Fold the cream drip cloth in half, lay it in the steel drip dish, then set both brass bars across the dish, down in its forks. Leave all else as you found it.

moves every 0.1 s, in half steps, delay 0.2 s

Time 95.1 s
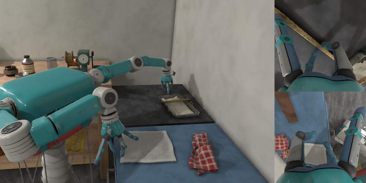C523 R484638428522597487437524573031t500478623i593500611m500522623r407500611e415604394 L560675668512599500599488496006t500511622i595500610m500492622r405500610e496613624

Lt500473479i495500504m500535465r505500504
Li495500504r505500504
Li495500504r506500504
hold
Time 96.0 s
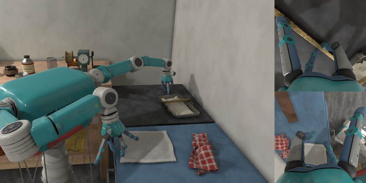C523 R484638428522597487436524573031t500478623i593500611m500522623r407500611e415604394 L560673667512599500599488496005t500511622i590500614m500493621r411500614e494608626

L500444432500534500500
L504456410500546498500
L508470396500554498500
L510482392500558500500
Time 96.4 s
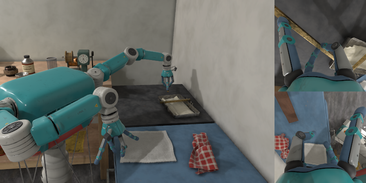C523 R484638428522597487437524573031t500478623i593500611m500522623r407500611e415604394 L559661655512599497597488478005t500511622i590500614m500493622r411500614e485598630

L512490391500560500500
L514494391500562500500
L514496391500562500500
L514496393498560500500
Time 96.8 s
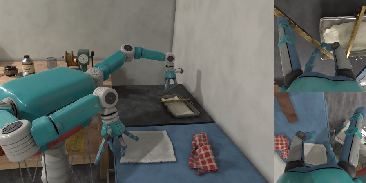C523 R484638428522597487437524573031t500478623i593500611m500522623r407500611e415604394 L562659632510599493578488439005t500511622i590500614m500493622r411500614e485596630

L511498401498554500500
L510500411498548500500
L509504421500540500500
L508508428500530500500
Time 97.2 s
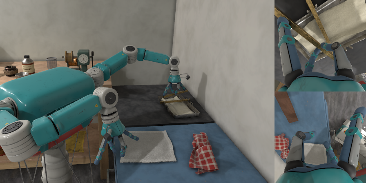C523 R484638428522597487437524573031t500478623i593500611m500522623r407500611e415604394 L565659610506599489546487412005t500511622i590500614m500493621r411500614e491598625

L506512444500518498500
L505512460498510498500
L500506480
L499498494500502500500
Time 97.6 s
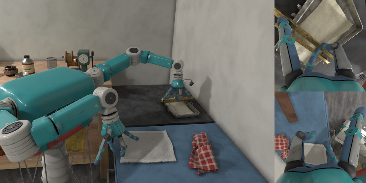C523 R484638428522597487437524573031t500478623i593500611m500522623r407500611e415604394 L567662596504599488528487405005t500511622i590500614m500493622r411500614e496599621

hold
hold
hold
L498498500
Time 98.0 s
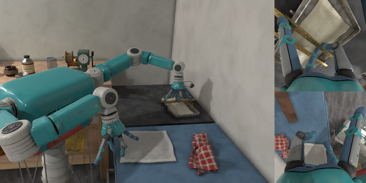C523 R484638428522597487437524573031t500478623i593500611m500522623r407500611e415604394 L567663594503599488526487404005t500511622i590500614m500493622r411500614e496599621

L498500498
L498500498
L500502498
L500502500
L498504500
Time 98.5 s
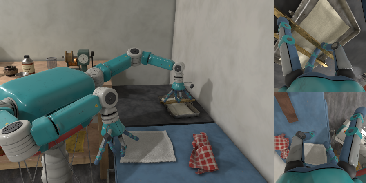C523 R484638428522597487437524573031t500478623i593500611m500522623r407500611e415604394 L567664593503599488526487404005t500511622i590500614m500493622r411500614e496600621

L498506502
L498506502
L498506500
L498504500
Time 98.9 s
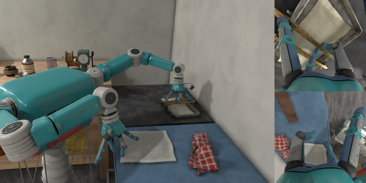C523 R484638428522597487437524573031t500478623i593500611m500522623r407500611e415604394 L567666593503599488526487404005t500511622i590500614m500493622r411500614e497600621

L498504500
L498506502
L498506502
L500506502
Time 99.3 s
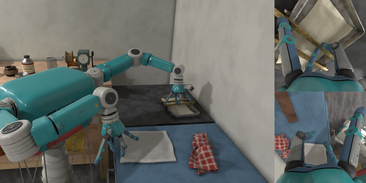C523 R484638428522597487437524573031t500478623i593500611m500522623r407500611e415604394 L567668593503599488526487404005t500511622i590500614m500493622r411500614e497601621

L500506500
L498506500
L498506500
L498496502
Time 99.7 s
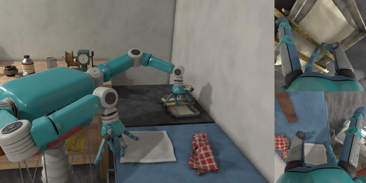C523 R484638428522597487437524573031t500478623i593500611m500522623r407500611e415604394 L567669593504599487526487404004t500511622i590500614m500493621r411500614e497601620

hold
hold
hold
hold
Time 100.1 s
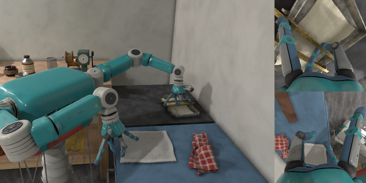C523 R484638428522597487437524573031t500478623i593500611m500522623r407500611e415604394 L567669593503599488526487404005t500511622i590500614m500493621r411500614e497601621

hold
L500498500t500485491i497500502m500521485r503500502
Lt500501500i499500500m500501500r499500500
Lt500501500i500500501m500499500r501500500
Lt500502500i499500501m500498500r501500500
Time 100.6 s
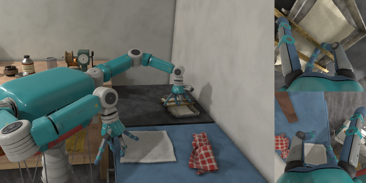C523 R484638428522597487437524573031t500478623i593500611m500522623r407500611e415604394 L567669593503599488526487404006t500512622i590500614m500492622r410500614e497601620

Lt500503499m500497499
Lt500508500i501500500m500490500r499500500
Lt500509500i502500499m500489500r498500499
Lt500505501m500491501r496500497
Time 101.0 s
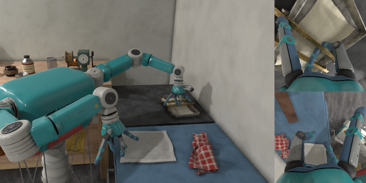C523 R484638428522597487437524573031t500478623i593500611m500522623r407500611e415604394 L567669593503599488526487404015t500516622i590500614m500488622r410500613e497601620

Li502500498r495500496
Li507500494
Li505500495r495500495
hold
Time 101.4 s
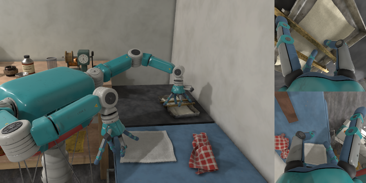C523 R484638428522597487437524573031t500478623i593500611m500522623r407500611e415604394 L567669593503599488526487404029t500521623i593500611m500479623r407500611e497601620

L498484500i501500499
L498464502r497500497
L491446505
L478438514
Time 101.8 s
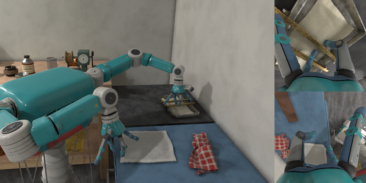C523 R484638428522597487437524573031t500478623i593500611m500522623r407500611e415604394 L567666593504599488526487404029t500521623i597500608m500479623r407500611e497600621

L457442523
L435452537
L420458545
L414462549
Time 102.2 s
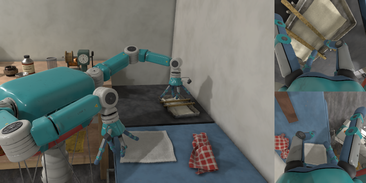C523 R484638428522597487437524573031t500478623i593500611m500522623r407500611e415604394 L559654598504599488526487404029t500521623i596500608m500479623r406500611e488596627

L416462547
L420464545
L433472537e433494527
L451480527e452500519
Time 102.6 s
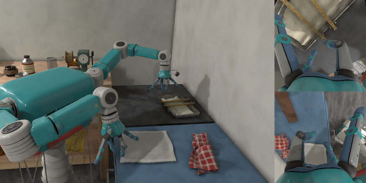C523 R484638428522597487437524573031t500478623i593500611m500522623r407500611e415604394 L541647608504599487526487404029t500521623i596500608m500479623r406500611e470591636

L472488517
hold
L498496502
hold
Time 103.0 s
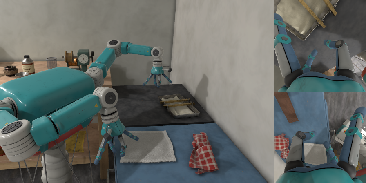C523 R484638428522597487437524573031t500478623i593500611m500522623r407500611e415604394 L534644612504599487526487404029t500521623i596500608m500479623r406500611e463591639

hold
hold
hold
hold
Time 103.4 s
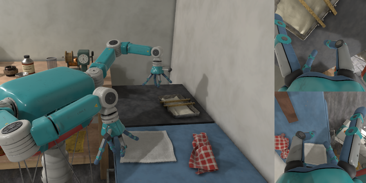C523 R484638428522597487437524573031t500478623i593500611m500522623r407500611e415604394 L534644611503599487526487404029t500521623i596500608m500479623r406500611e463591639

hold
hold
hold
hold
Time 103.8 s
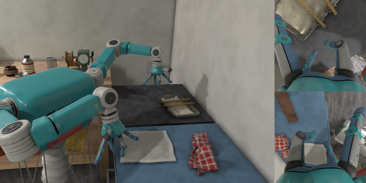C523 R484638428522597487437524573031t500478623i593500611m500522623r407500611e415604394 L534644611503599487526487404029t500521623i596500608m500479623r406500611e463591639

done
